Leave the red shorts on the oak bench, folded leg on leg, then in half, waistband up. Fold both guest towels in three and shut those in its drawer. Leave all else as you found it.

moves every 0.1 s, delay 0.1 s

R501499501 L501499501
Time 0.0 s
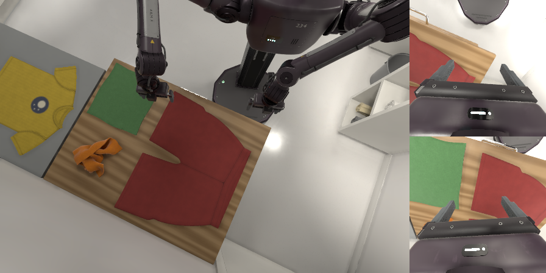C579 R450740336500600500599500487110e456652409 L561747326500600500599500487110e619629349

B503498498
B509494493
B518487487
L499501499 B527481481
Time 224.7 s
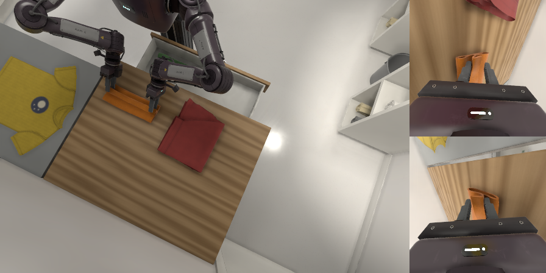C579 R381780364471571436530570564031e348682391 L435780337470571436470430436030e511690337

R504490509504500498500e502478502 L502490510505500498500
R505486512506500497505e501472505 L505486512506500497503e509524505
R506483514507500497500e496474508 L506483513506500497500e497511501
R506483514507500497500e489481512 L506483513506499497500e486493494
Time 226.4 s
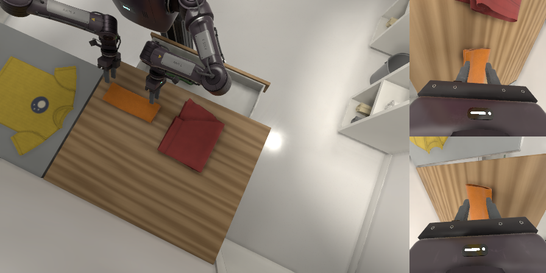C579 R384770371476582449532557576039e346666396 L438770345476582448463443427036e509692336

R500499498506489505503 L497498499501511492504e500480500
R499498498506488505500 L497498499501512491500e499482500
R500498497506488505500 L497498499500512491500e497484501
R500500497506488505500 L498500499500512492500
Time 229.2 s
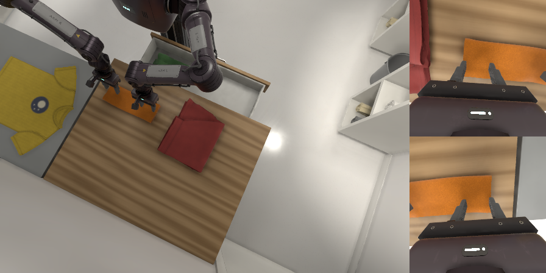C579 R385778361491598481410500543052e341662401 L430778338491598481409500541052e500678335

R499518498e497522494 L498518498
R499517498e498519495 L498517499
R500513499e499516496 L500514500
R500507500e499510498 L500507501
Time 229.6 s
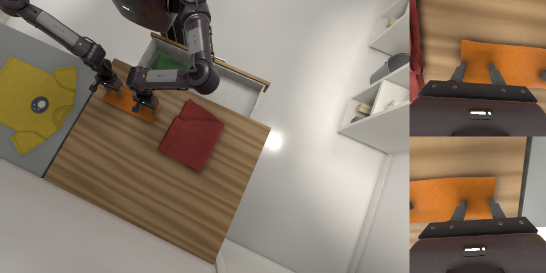C579 R385786360491598482409500542052e340670399 L429786337491598481409500542052e498681334

R500502501499500500503
R500503501500500500503
R500503501500500500503
hold
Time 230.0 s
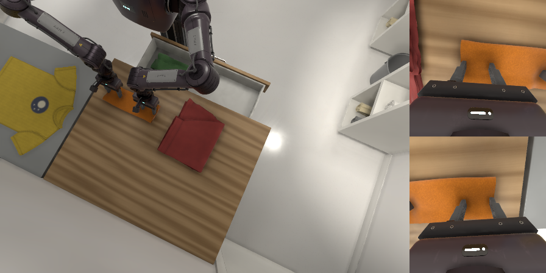C579 R385786360491598481409500542054e339672399 L429786337491598480409500542052e497682334

hold
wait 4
R500502501500500500495 L500502501501500500497
hold
hold
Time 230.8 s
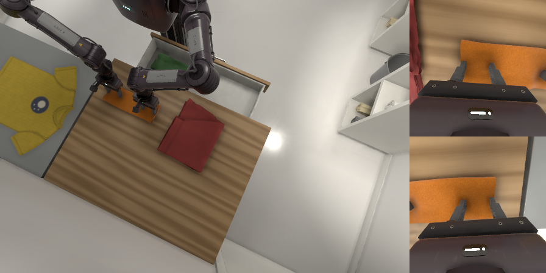C579 R385786360491598481409500542054e339672399 L429786337491598481409500542052e497682334

hold
hold
L501502501500500500497
hold
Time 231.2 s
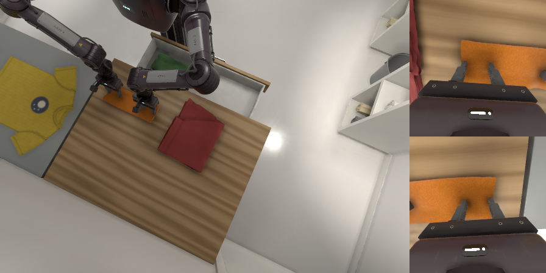C579 R385786360491598480409500542050e339672399 L429786337491598481409500542047e497682334

hold
R499502501501501500495 L500502501500500500497
R500502501
R501502500500500500490 L499502501500500500494
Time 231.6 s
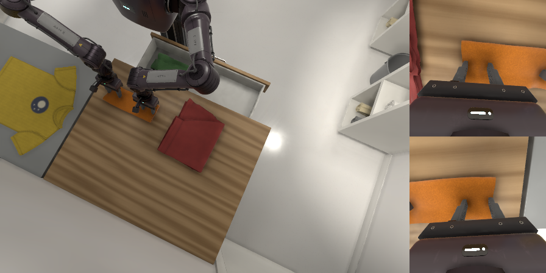C579 R385786360491598481409500542049e339672399 L429786337491598481409500542045e497682334

R502502500 L498502502
R502502501500500501494 L498503502500500499494
R502502500 L498502502
R502503501500500500494 L499502502500500500495
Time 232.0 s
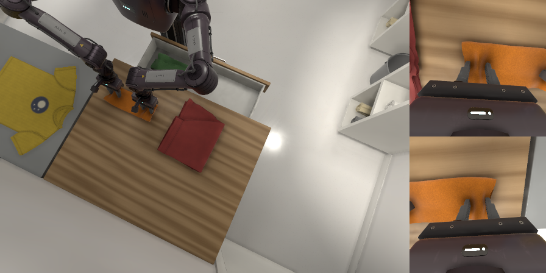C579 R386786359491598481409500542035e340672399 L428786338491598481409500542034e496682334

R502503500 L498503502
R502503501501500500494 L499503502500500500494
R502502501 L498502502
R502502501500500500494 L499503502500500499493
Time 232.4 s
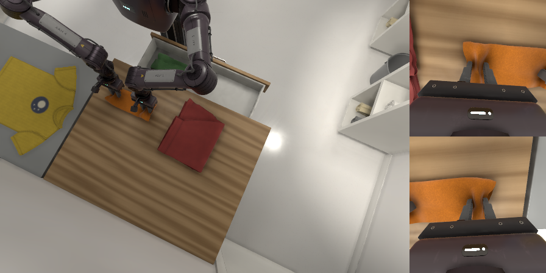C579 R387786358491598481409500542025e341673398 L427786338490598481410499543026e496682334

R503503501500500500500 L499503502
R502503501501500500494 L500503502500499500492
R503502501 L499503502
R503502501500500500492 L500503502500500499491
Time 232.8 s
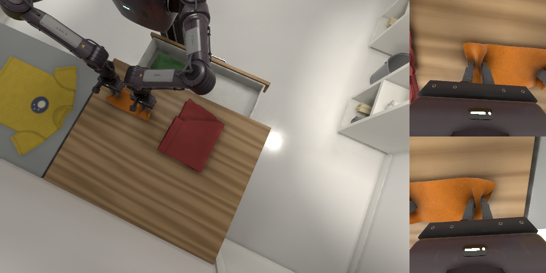C579 R388786358491598481409500542016e341673397 L425786339490598481409499542018e494682334

R503503500500500500492 L499503502500500499491
R502503501500500500494 L500504502500500499492
R502502501500500500494 L501504501500500500493
R501502501501500500495 L501505500500500500493
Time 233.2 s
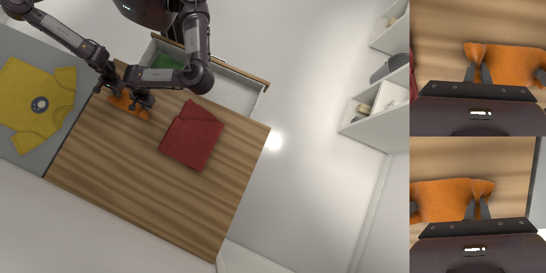C579 R388786358491598480409500542011e342673397 L425786339491598481409500542013e493682333

L502505500500500499493
L502505500500500499493
hold
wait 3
R501496501 L502498500
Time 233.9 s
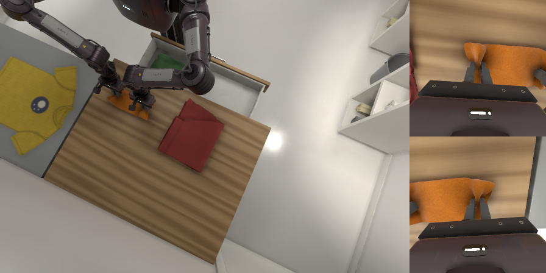C579 R388786358491598481409500542011e342673397 L425786339490598481409499543013e493682334

R501489501 L502491500
R501480501 L501482501
R500472502 L501473502
R500469504 L502469503501500499500
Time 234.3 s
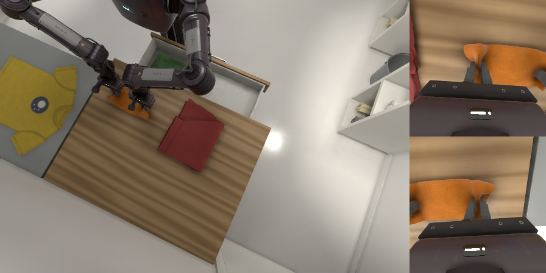C579 R389780357491598481409500542011e341668399 L425780339491598481409500542012e495679334

R500471504501500500500 L502470504
R500474503e499484508 L503474505501500499500
R500478502502500499500e500486507 L503478504501500499500e503486503
R501483502 L502483504502500499500
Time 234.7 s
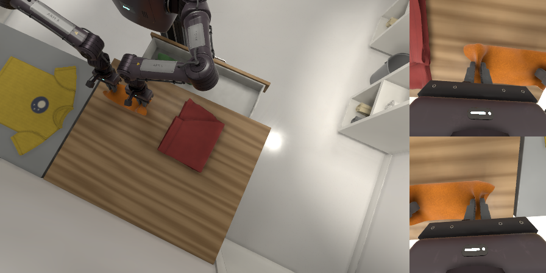C579 R389768358492598482409500542011e340661403 L426768340491598483409500542012e498672335

R500489502502500500500 L501488503
R500494502 L501494503
hold
hold
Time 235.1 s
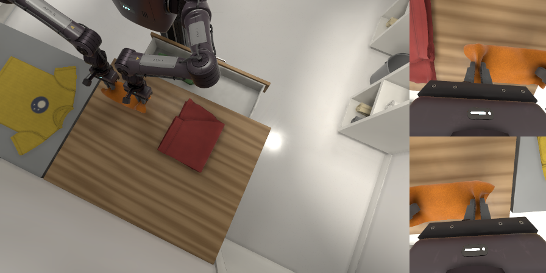C579 R389764359493599484409500542011e340660404 L426764341492598484409499542012e498671336

hold
hold
B498502500
B495506500
B490511500
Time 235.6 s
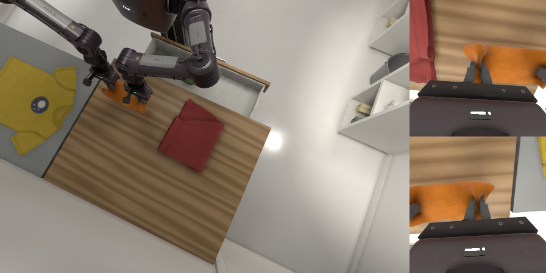C579 R390764359493599484409500542011e340660404 L426764341492598484409500542012e499671336

L503499501 B484517500
B478523500
B474529500
R502499501 B470533500
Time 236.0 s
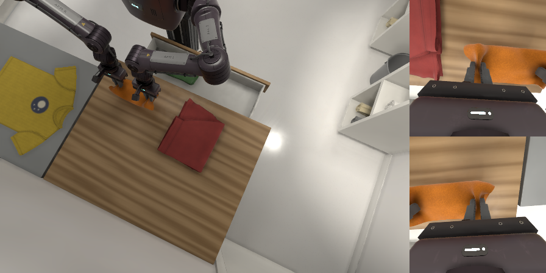C579 R403764363493598484409500542011e354659409 L440764346492598484409500542012e513671340

B466537500
B462541500
B459544500
B457547500
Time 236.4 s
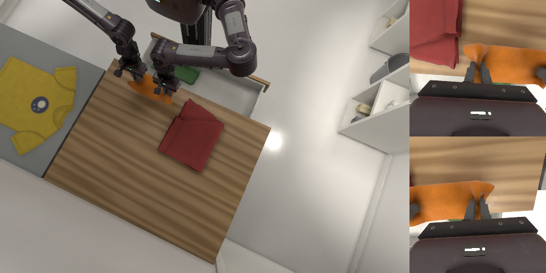C579 R426764371493599484409500542011e377660416 L463764353492598484409500542012e535671348

B455549500
B454550500
B453551501
B453552501
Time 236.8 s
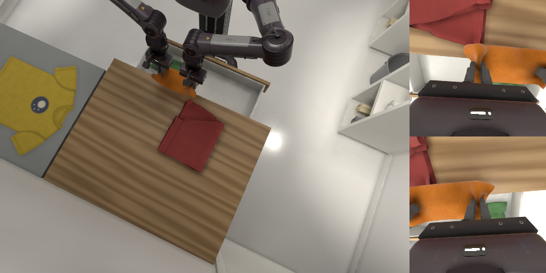C579 R451764378493598484409500542011e398660423 L488764361492598484409499542012e557671354

B453551500
B454549500
B456547500
B458546500
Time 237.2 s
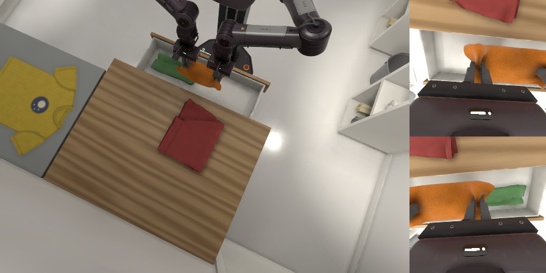C579 R481764388492598484409500542011e427660432 L518764370492598484409499542012e586671364

B461543500
B465539500
B469534500
B472530500
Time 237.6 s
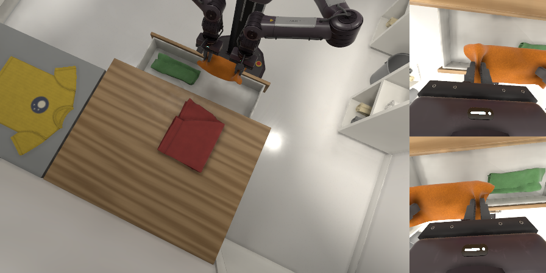C579 R505764395492598484409500542011e452660440 L542764378492598484409499542012e611671372

B477525500
B482520500
B487514500
B492508500
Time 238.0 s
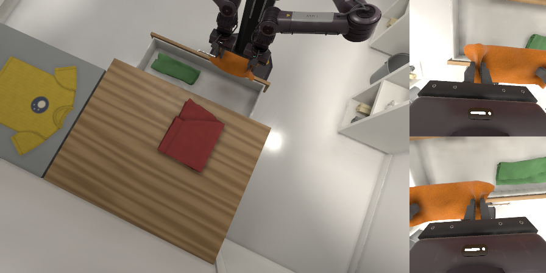C579 R518764399492598484409500542011e467660444 L555764382492598484409499542012e626671376

hold
hold
hold
hold
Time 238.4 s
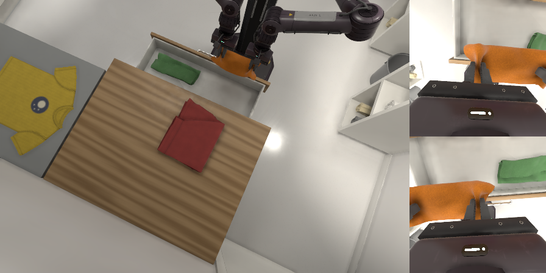C579 R519764400493599484409500542011e469660445 L556764382492598484409500542012e628671377

hold
hold
hold
hold
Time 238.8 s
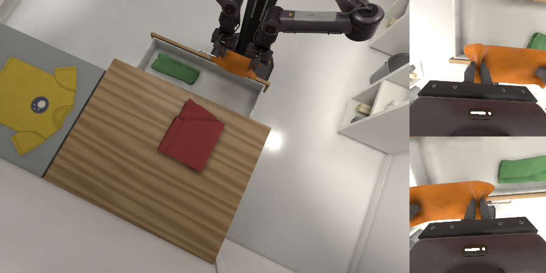C579 R519764400493598484409500542011e469660445 L556764383492598484409499542012e628671377

R499500500 L499500500
R497504495 L497504495
R494509489501500500500 L495509489501500499500
R490515483501500499500 L492515482
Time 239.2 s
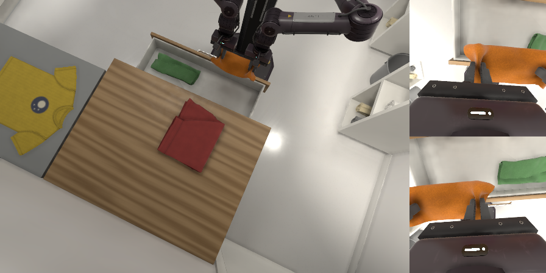C579 R518766397493599485409500542011e470661444 L555766380493599485409500542012e627672377

R487520479501500499500 L490521479502500499500
R488524480502500499500 L490524480502500499500
R490526483 L491526482501500499500
R491528486501500500500 L493528485501500499500
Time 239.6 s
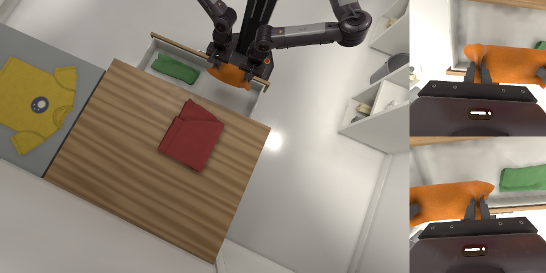C579 R513776388495599488409500542011e471668440 L550776371494599488409500542012e622678375

R492530487502500500500 L494530487501500499500
R494533489e509522488 L495533489501500499500
R495534492501500499500e508521490 L496534491
R497534496e508522491 L498534495500500500500
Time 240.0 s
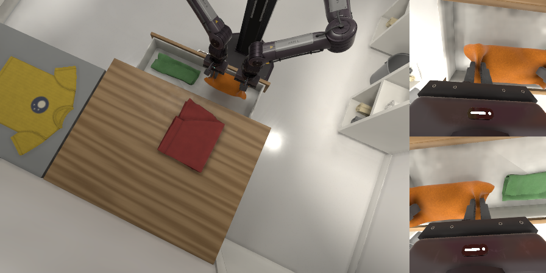C579 R511789383495599490409500542011e473675436 L548789366496599490409500542012e617684375

R498534499 L500534498
R499535500 L501534500
R500534501e503535497 L501534501e487519502
R500531502e502535500 L501531500e487516502
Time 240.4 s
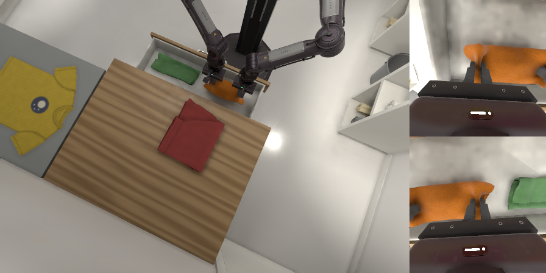C579 R510806382496599490409501542011e476689433 L547806365496599491409500542012e611694375

R498527502e502530501 L500527500
R499520501e503525501 L501521501
R499514501e502519501 L501514502
R499507502 L501506501
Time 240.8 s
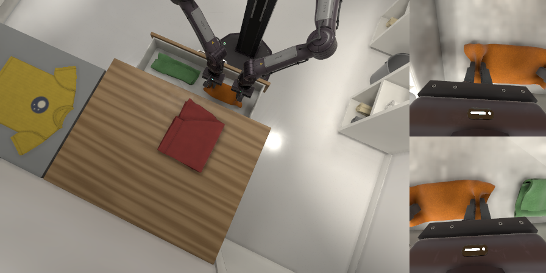C579 R510815382496599490409501542011e476698434 L547815365495599490409500542012e609698376

hold
hold
hold
R500501501500500501510 L501502501500500499510
R500501501500500501516 L501502501500500499514
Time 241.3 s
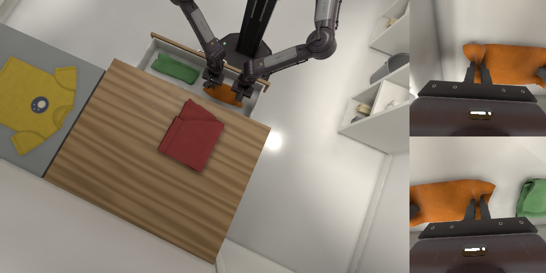C579 R510816382496599490409501542011e476700434 L547816365495599490409500542012e608700376

R498501502 L503502500
R497501502501500500523 L504503499500500500521
R496501502 L504503499
R498501502500500500511 L503502500501500500514
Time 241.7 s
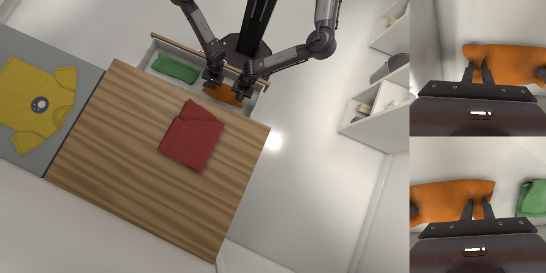C579 R509817382496599491409500543029e476700434 L548816364496599490409500542026e609700376

R497501503 L503501500
R497501503500500500507 L504501500500500500507
R497501503 L504501500
R498500502500500500507 L504501500500500500507
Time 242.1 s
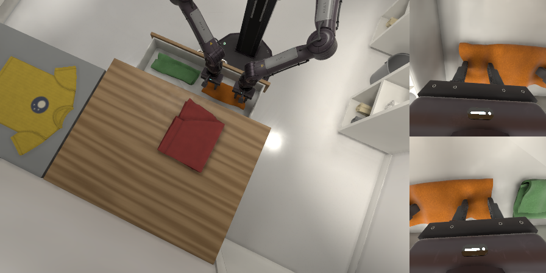C579 R508817383496599491410500543047e475700435 L549817363495599491409500542047e610700376

R497500502 L504501500
R498500502 L504500500
R497500502 L504501500
R497500502e497505504 L504501500
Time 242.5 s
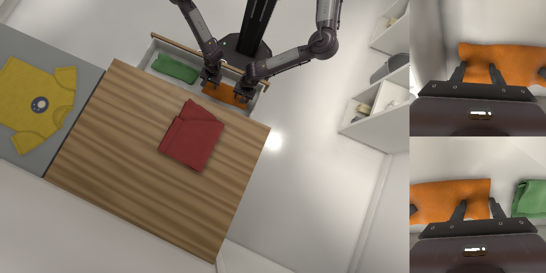C579 R507817383496599491410500543054e474700435 L550817363495599491409500542054e611700376

R498500502e497507504 L504500500
R499499502500500500503e498506503 L503499500500500499503
R499495502 L502496501500500499503
R500490501 L502491501500500500503
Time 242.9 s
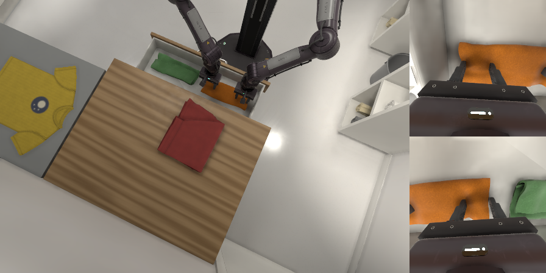C579 R506817384496599491410500543054e472702438 L551817363496599491409500542054e611699376

R501483500 L501483501
R501476501 L500475501499500500497
R500469502 L499469501
R500465501 L500465501500500500500
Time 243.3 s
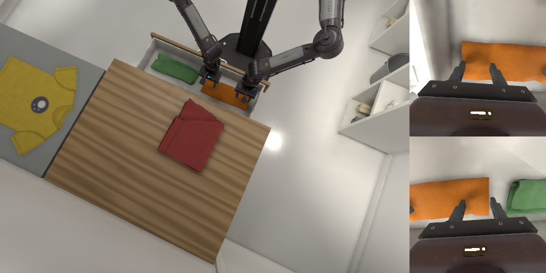C579 R506810384496599491410500543057e470698438 L552810362496599490409500542057e614695375

R500466501 L500465501
R500469501 L500469501
R501475501 L500476501
R500482501 L500482501
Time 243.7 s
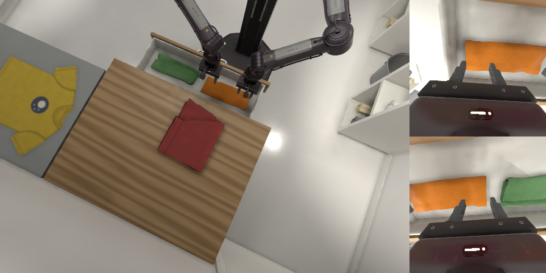C579 R506796384496599490409500543057e467690440 L551796363495599490409500542054e618687374

R500491501 L500490501
R500497501 L501497501500500500503
hold
hold
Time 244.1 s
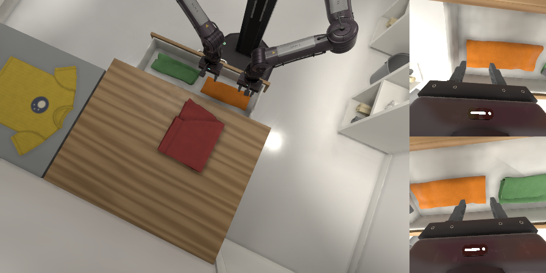C579 R505791384496599491410500543057e466687441 L551791363495599490409500542054e619685375

hold
L500499501500500500503
hold
hold
B500497500
